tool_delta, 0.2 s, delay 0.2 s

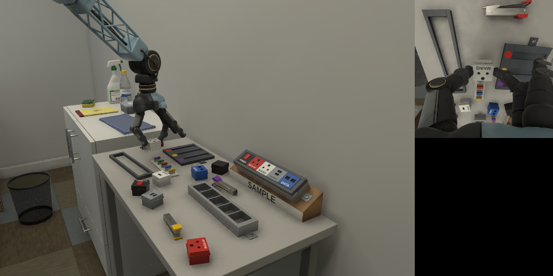R -204 377 1132, 3 100 2, 84 -4 55, 39, tips 0 -34 176, 30 109 169, 0 28 178, -30 109 169. Camera 459, 0 32 95, 100 1 0

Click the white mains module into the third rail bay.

R393501455501502459485t500517495i500497502m500474491r500497502
